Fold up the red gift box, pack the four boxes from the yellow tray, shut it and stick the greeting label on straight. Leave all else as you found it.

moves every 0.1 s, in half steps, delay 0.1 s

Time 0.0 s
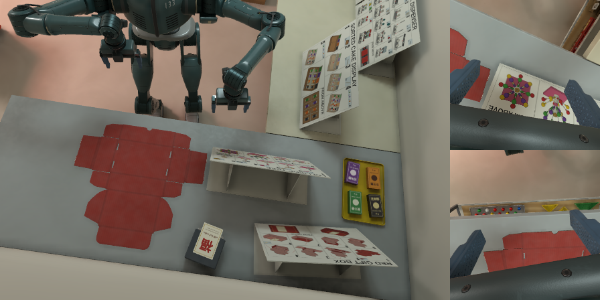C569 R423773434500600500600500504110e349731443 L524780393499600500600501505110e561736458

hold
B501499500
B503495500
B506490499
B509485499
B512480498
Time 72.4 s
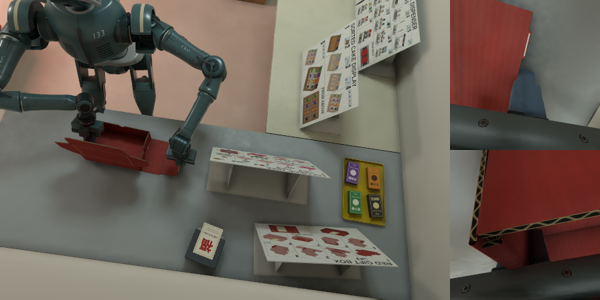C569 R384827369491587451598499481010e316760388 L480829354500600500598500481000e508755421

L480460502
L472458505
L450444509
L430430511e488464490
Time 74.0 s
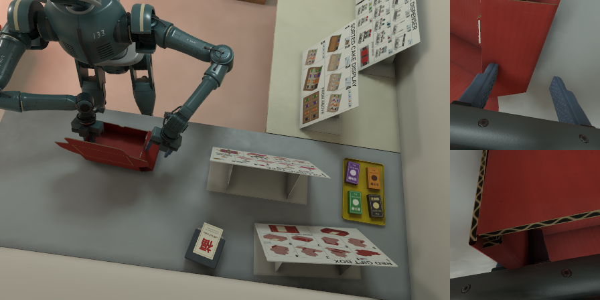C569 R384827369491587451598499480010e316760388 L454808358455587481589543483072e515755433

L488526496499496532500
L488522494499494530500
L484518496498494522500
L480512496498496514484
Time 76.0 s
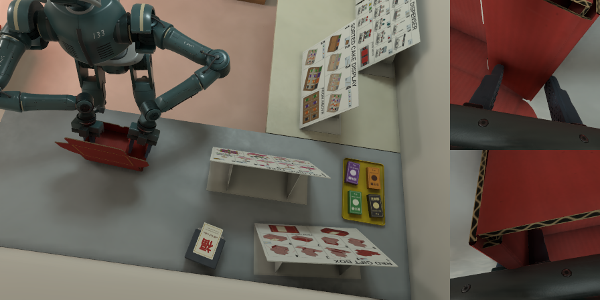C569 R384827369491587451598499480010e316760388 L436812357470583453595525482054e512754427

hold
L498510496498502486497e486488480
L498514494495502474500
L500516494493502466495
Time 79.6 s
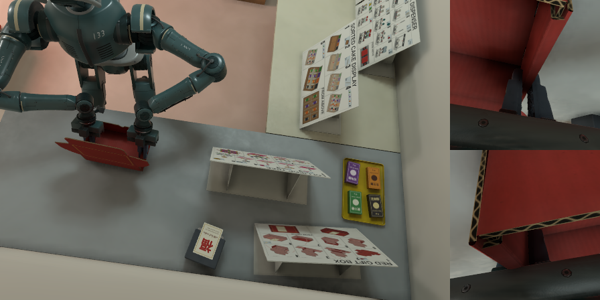C569 R384827369491587451598499481010e316760388 L440817356490586449598500481009e508752421

L502548498
L502560500
L502568500506500500508
L504566502
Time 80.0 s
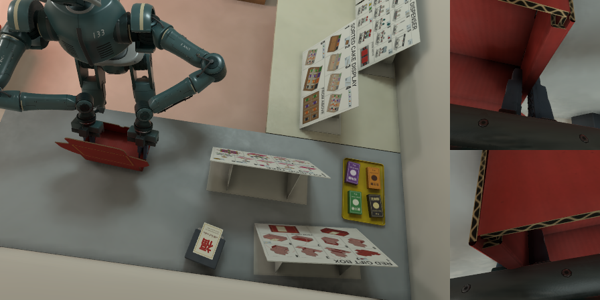C569 R384827369491587451598499480010e316760388 L440818356490584447598499481009e508753421

L502566502
L502542498
L502536498
L502534498
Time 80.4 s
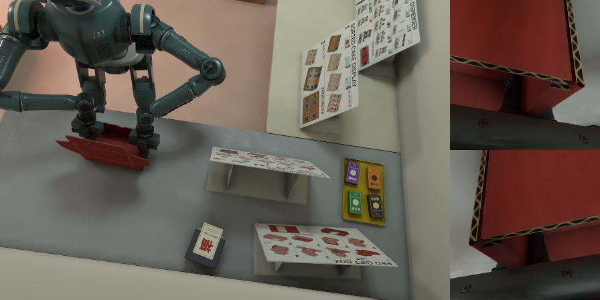C569 R384827369491587451598499480010e316760388 L440826356490585449598500481010e507756420

L502536498500500500510
L502536498500500500504
Le498510496
hold
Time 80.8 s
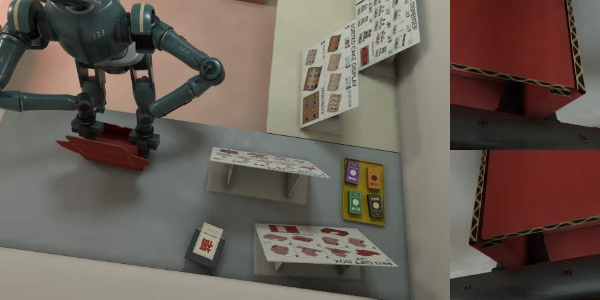C569 R384827369491587451598499480010e316760388 L440827356491586450598500481017e507756419

hold
hold
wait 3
L502522494
L502514494494500502500
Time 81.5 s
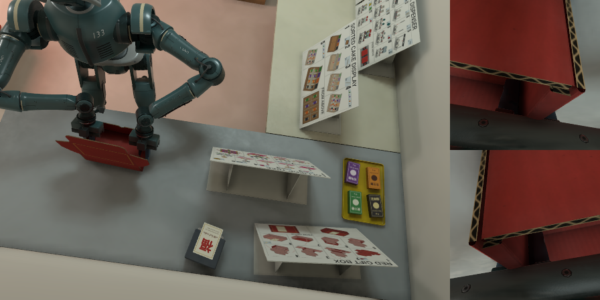C569 R384827369491587451598499480010e316760388 L440827356491587452598500481014e506756419

hold
L502514496
hold
hold
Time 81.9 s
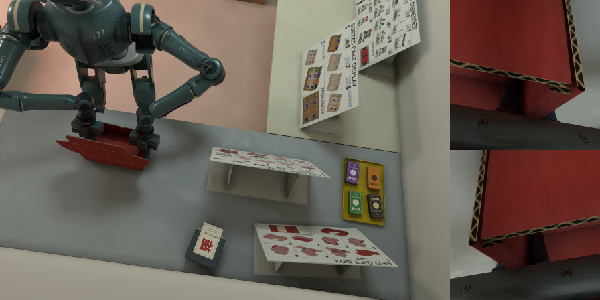C569 R384827369491587451598499480010e316760388 L440827356490586450598500481014e507756419

R498508496496500502513 L502508496498500500508
R496500496496500502523 L502500496498500500518
R496488496 L502490496
R496478500496500502515 L504478500496500502511
R498456508500500500500 L504456508502500500500
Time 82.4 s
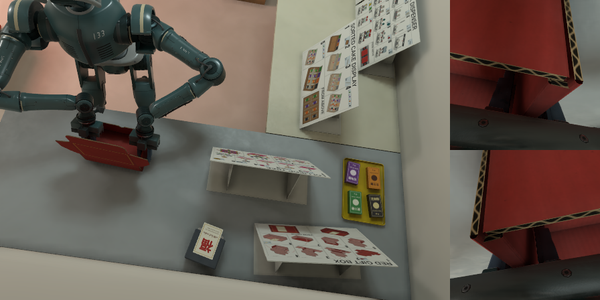C569 R384826369490586451598500480023e316760388 L440826356491586451598500481027e507755419

R500438516506500498507 L506438516508500498507
R503428526514500498500 L508428524512500498500e510460520
R503426536518500496510 L515426532518500498509
R501430540520500496500 L517430538522500496500
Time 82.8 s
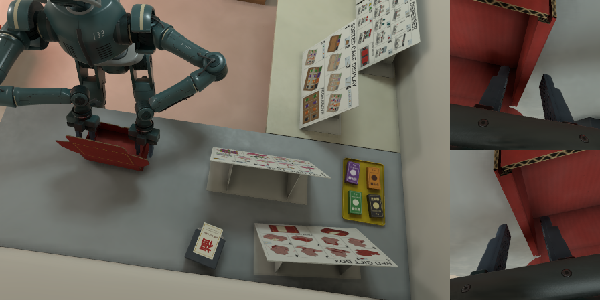C569 R383816371491588453598500480041e314753388 L441816358491588453598500481041e509750423

R499442538520500496500 L515440536522500496500
R501466526514500498500 L508466524
R500488510 L504488508506502498500
hold
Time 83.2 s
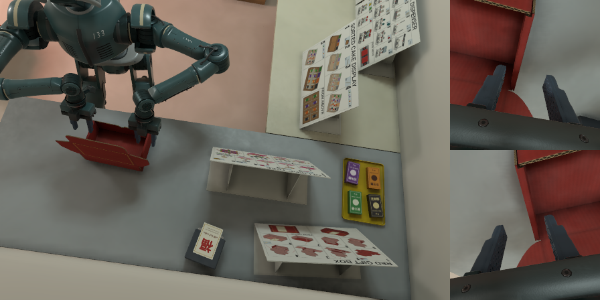C569 R383802379494594466598500481051e312748390 L444802366493594466598500481050e510745426

hold
hold
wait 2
R500502500 L502502500
hold
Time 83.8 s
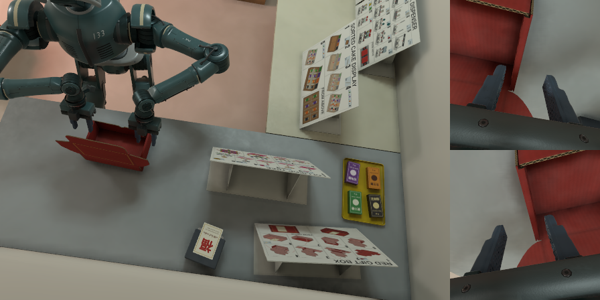C569 R383802379493594466598500480051e312748390 L445802366493594467598500480050e510744426

R500502502
hold
hold
R486496502504516496500 L516492512506472504504
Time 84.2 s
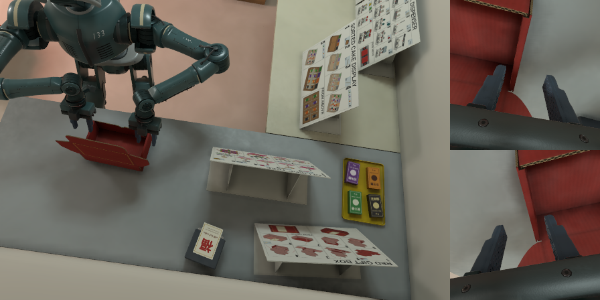C569 R383802379493594466598500480051e312748390 L445802366493594467598500480050e510744426

R472490505506532494500 L535484525512444508508
R462486509506544492500 L549476535518426510500e513490526
R458484511506550490500 L553474537520418510505e513486528
R454482511508554488500 L553472537520414510500
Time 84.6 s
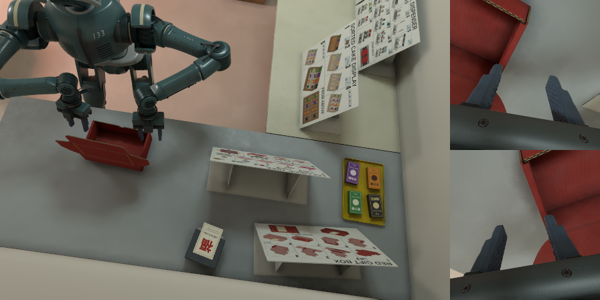C569 R378800380491595471593497462051e308748391 L451799370499596473599505513058e512744430

R454482511510556488500 L553474539522414510505
R454482511510556488500 L555472541520416512500
R454482511508556488500 L557474541518416512505
R456482511508554488500 L561474541514414514500
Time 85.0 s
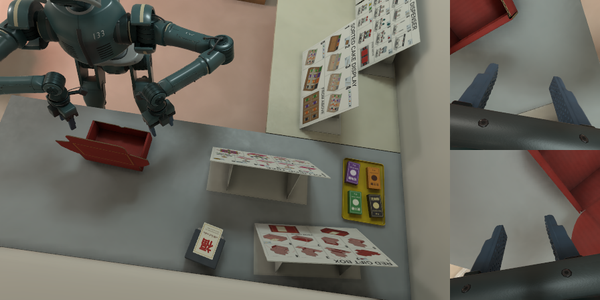C569 R370797382489597479574494433051e299748394 L460794377503599487578506562068e515743436

R456482511508554490500 L567476541510414514505
R456484511508554490500 L577478540504414516500
R456484511508554488500e451494533 L583480540500414516505
R454484509508554488500 L589480540496414516500
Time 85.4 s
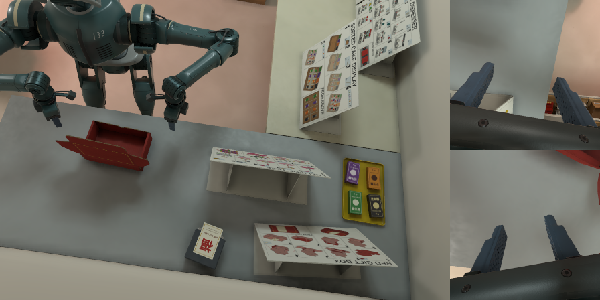C569 R360793384492599490537493407051e290748399 L476788387496600496519505598078e520749449

R450486505506554488500 L595480540494414514505
R448490503502550488500 L597480540492414514500
R448492501500548488500 L597480540492414514506e495558568
R444494497498548488500 L599482540492414514500
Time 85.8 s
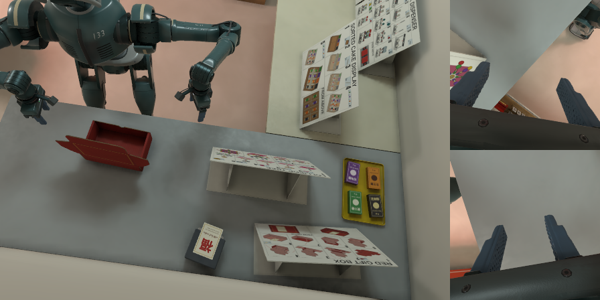C569 R350790386498600495499495400051e279748407 L495784396489599487458507590088e523760468

R442496493496548488500 L599482538492416514504
R438498491492546488500 L599482542492414512500e489520560
R436500489490544488500 L597480544490414508503e487502566
R432502487488542488500 L597482550490414502500e483492574
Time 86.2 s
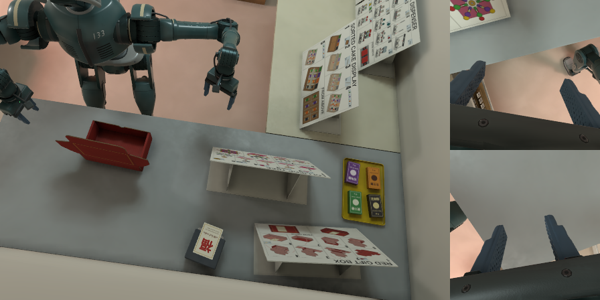C569 R338789384505600492465494407051e267751419 L515780404490596474413504548098e521770480

R432504485488542488500 L595480554488414498500e480480576
R430506485488542488500 L593482558488414492500e476468579
R430506483488542488500 L591480562488414488504e473468573
R430504483486542490500 L589480566488414486500
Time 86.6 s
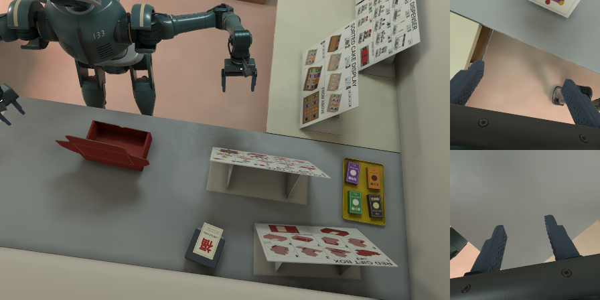C569 R323790381510598481438491422051e259754435 L535776416509594466401505488101e516766496

R430504483486542490500 L589480570488414486500
R428504485486542490500 L587480572488414486500
R428504485488542488500 L587480574490414486500e488494520
R428504485488542488500 L585480574490414486500
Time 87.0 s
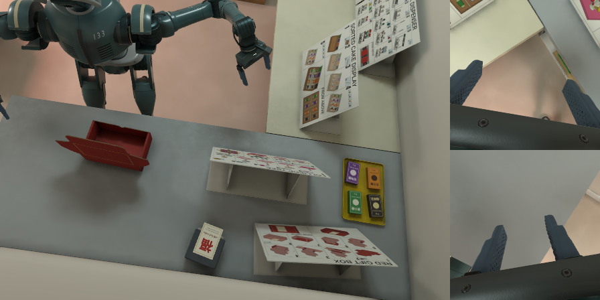C569 R309791378510594468416490446051e254757450 L554772430537589473428510432105e512762506

R428504485488542488500 L584484576488414486504e494474512
R428506485486542490500 L584484578488414486500e496464506
R428504485486542490500 L582480576490414486500e506470490
R432504487488540490500 L575482573490418486500
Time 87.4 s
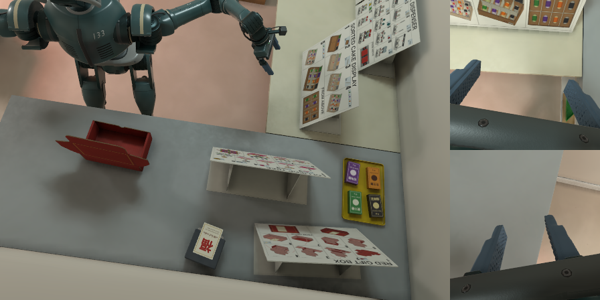C569 R294791375507590457404495474051e253758462 L571768447556583495482507402109e510758508

R442502489490534490500 L567484565492426488500e510468480
R464502493494522494500 L541490543494454492500e504472490
R486500498 L514496514498482496500e502482494
Le498498502
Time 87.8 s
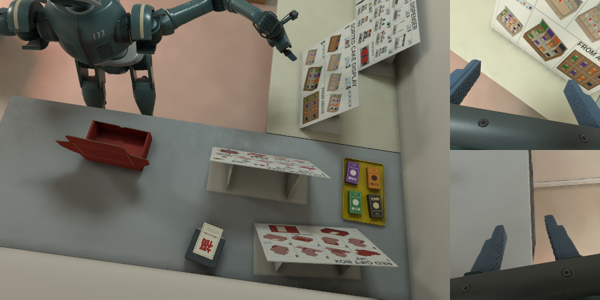C569 R282792372502587450400500497051e253758468 L584765460558579519530501405109e512752505

L500502498
hold
hold
hold
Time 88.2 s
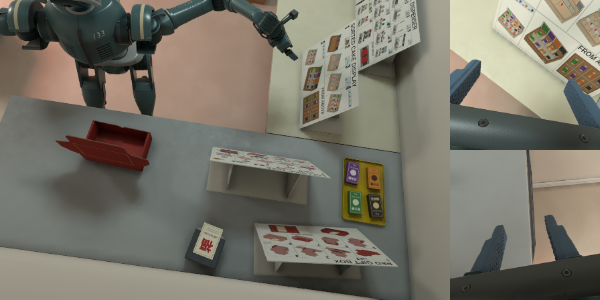C569 R282792372501587450400500499051e253759468 L584765460558579520533500406109e512752505

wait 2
R502494500 L500496500
R502482498e500486498 L500484500e500484500
R500466498e500470498 L500468498e502468498
R498454500e500458500 L500454498e502456498
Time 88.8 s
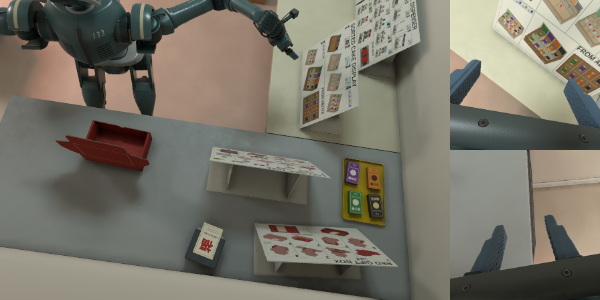C569 R282789372501587450400500498051e253758468 L584762460558579520533500405109e512751504

R500446500e500454500 L500444500e502452496
R500448500e500452500 L500446502e500452498
R500456500e500456500 L500458500e500456500
R500462500e500460500 L500464500e500460502
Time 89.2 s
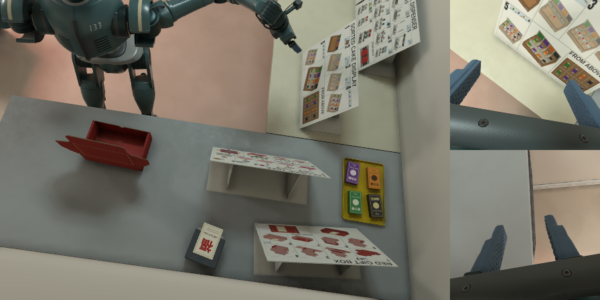C569 R282779372501587450400500498051e253749468 L584752460558579520532500405109e512741504

R500458500e500458502 L500460500e500458502
R500462500e500454502 L500462500e498456502
R500476500e500464504 L500476500e498466504
hold
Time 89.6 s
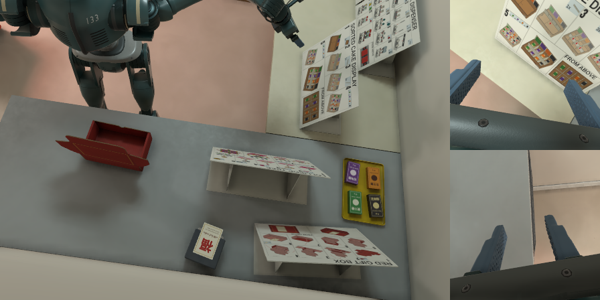C569 R282771372501587450400500498051e253740468 L584744460558579520533500405109e512732504

L500498500
hold
hold
hold
hold
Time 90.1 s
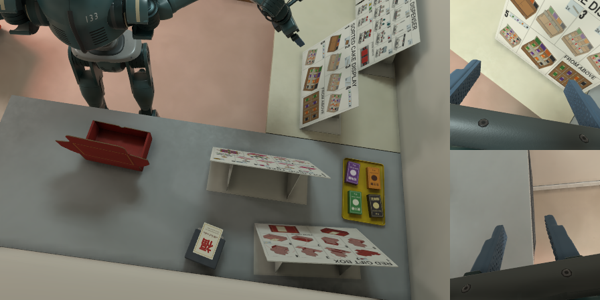C569 R282770372501587450400500498051e253738468 L584744460558579520533500405109e512730505

R500500500 B500502498
B499505496
B498508494
B498511492
B498514490
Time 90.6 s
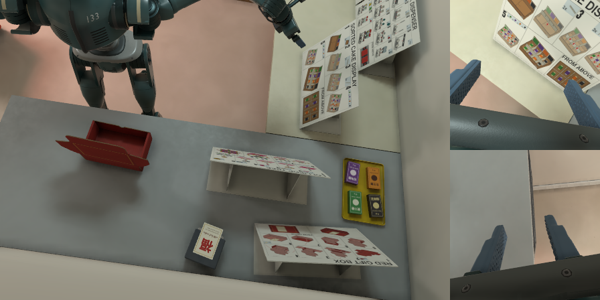C569 R283770374500587450400500499051e255738470 L586743458559579519532500405109e514730504

B497517488
B496519485
B496521483
B496524482
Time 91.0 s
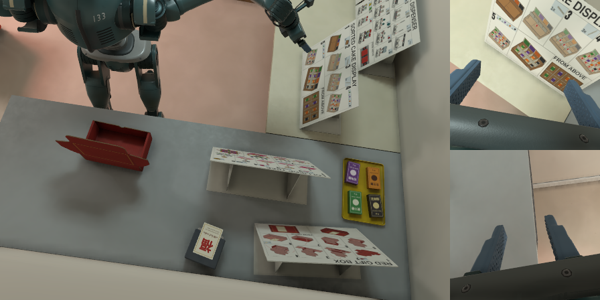C569 R286770379499587450400500503051e261738476 L592743453559579517528500404109e521730501

B495527481
B494529478
B494531476
B494533475
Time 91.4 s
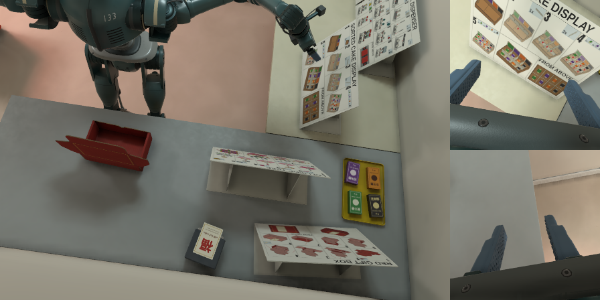C569 R291770387496587450400500508051e272738485 L601744443560579514523500403109e533730495

B494534474
B494536473
B494538472
B493539471
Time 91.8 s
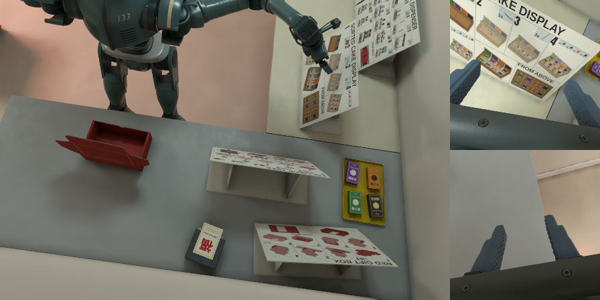C569 R298770395493587451401500515051e287738496 L610744432561579510517500401109e548730487

B493540470
B493540470
B493541469
B492542469
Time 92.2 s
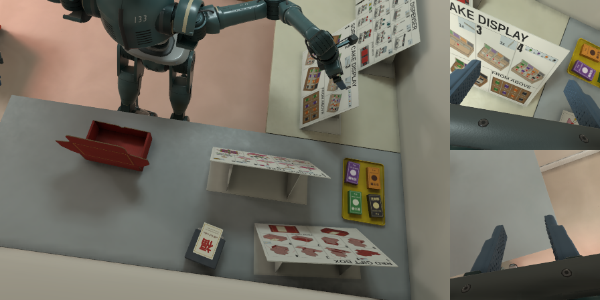C569 R309770407488587451403500524051e305738507 L623743414561579504507500400109e565730476

B492542468
B493542468
B493542468
B493542469
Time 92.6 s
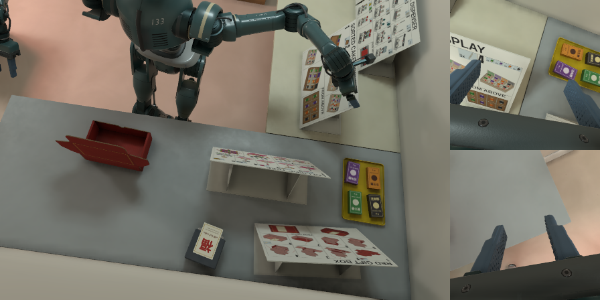C569 R320770418483587453406500533051e326738518 L634744396562579499498500400109e582730463

B493541470
B493540470
B493539470
B493538471
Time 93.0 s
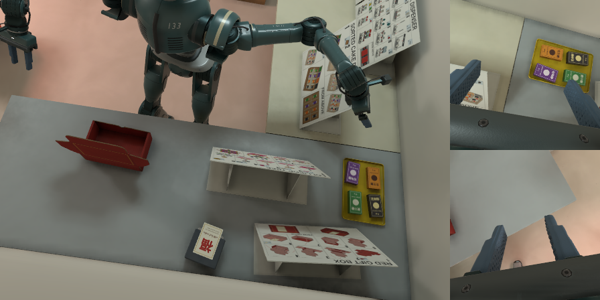C569 R332770427479587454409500541051e347738526 L643744377561579493489500401109e597730448

B494537473
B494535474
B494533475
B494531476
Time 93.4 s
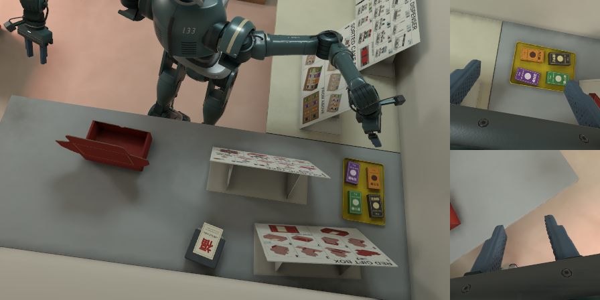C569 R344770434476587456413500549051e366738532 L649744359560579488481500402109e609730434

B494530478
B495527480
B496525481
B496522483
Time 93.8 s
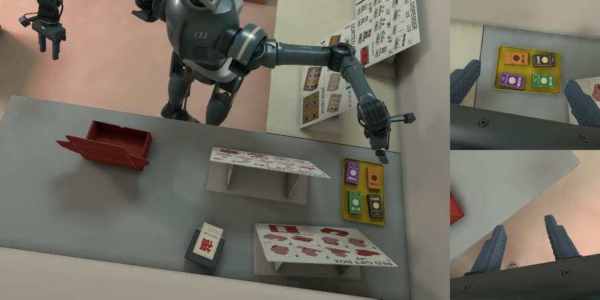C569 R353770440473587458416500554051e382738536 L654744345560579484475500403109e618730422

B496520485
B496517487
B497515489
B498512491
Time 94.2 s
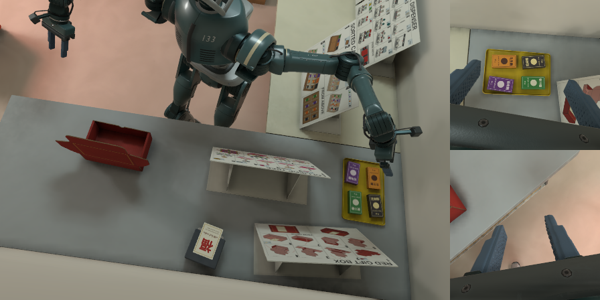C569 R360770443471587459419500558051e393738538 L656744335559579482470500405109e624730414

B499509493
B499506495
hold
hold
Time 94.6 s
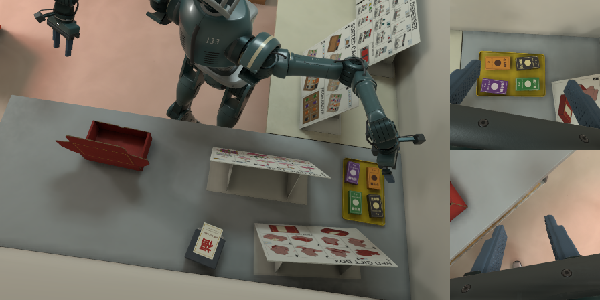C569 R363770444470587460420500560051e399738538 L656744330558579480468500405109e626730409

hold
hold
hold
L504506502
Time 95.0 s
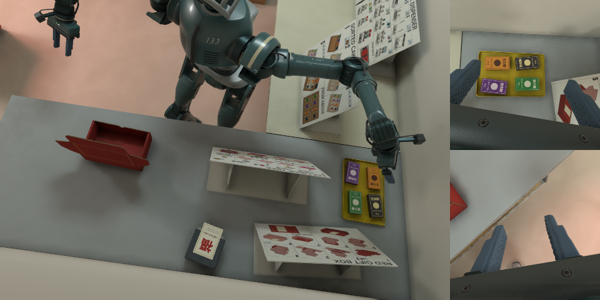C569 R363770445470587460420500560051e399738538 L656743330558579480468500405109e626730409

L516532508500496502500
L532562513500492504500
L546584519502490506500
L550592521502490508500e504526520
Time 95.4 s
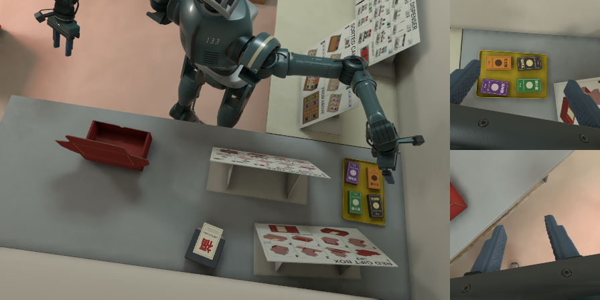C569 R363770445470587460420500560051e399738538 L660750331558580482471500404109e627731412

Re500500500 L550594521502488508500
L548594521500488506500
L548594521502490506500
L550592521502490508500
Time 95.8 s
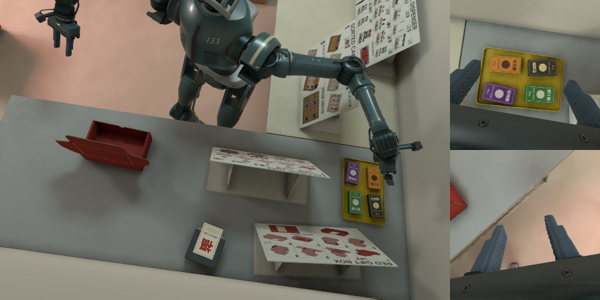C569 R364771445470587460420500560051e399738538 L670770335555583488479500402109e627737415

L550594523502488508500
L548592521500488506500
L542582519500490506500
L536568515500492504500
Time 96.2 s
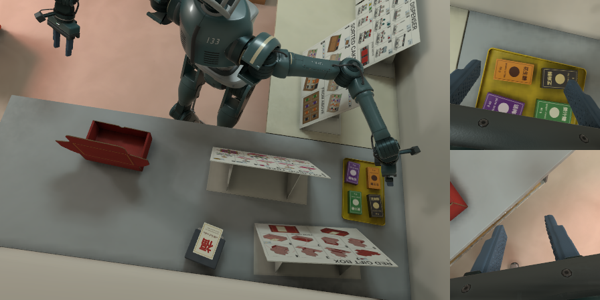C569 R364770445470587460420500560051e399738538 L681789340552585493487500401109e627741415

L522540510
hold
L500500500
Le500510498
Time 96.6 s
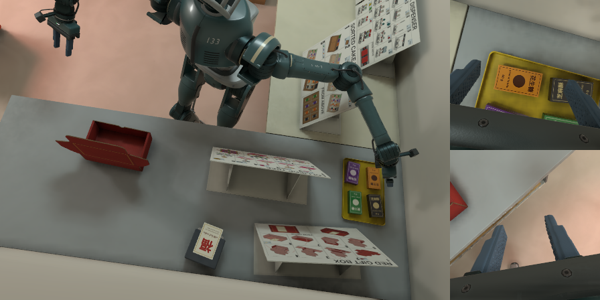C569 R364770445470587460420500560051e399738538 L686799342550586495490500400109e627743413

hold
hold
hold
Le502478498
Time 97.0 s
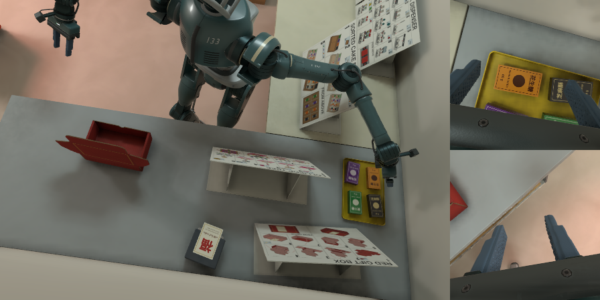C569 R364770445470587460420500560051e399737538 L686798342550586495490500400109e627744413

L500500500500500502500e502458494
Le502454492
L498502500e498456492
Le498454486
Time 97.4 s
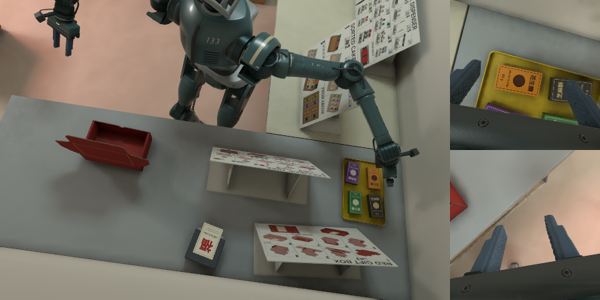C569 R363770445470587460420500560051e399737538 L686798342550587495490500400109e627738412

Le496454484
Le494456484
Le492458484
L500500502e492460478
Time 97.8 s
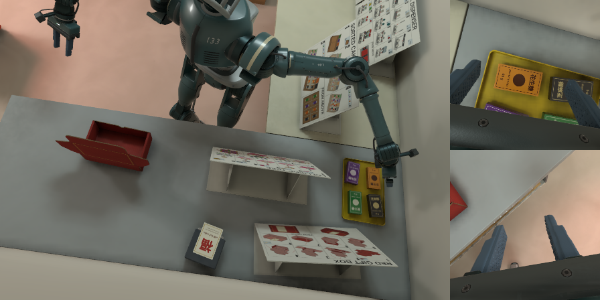C569 R363770445470587460420500560051e399737538 L685798342550587495490500400109e626729409

Le490462478
L500500500e492472482
hold
hold
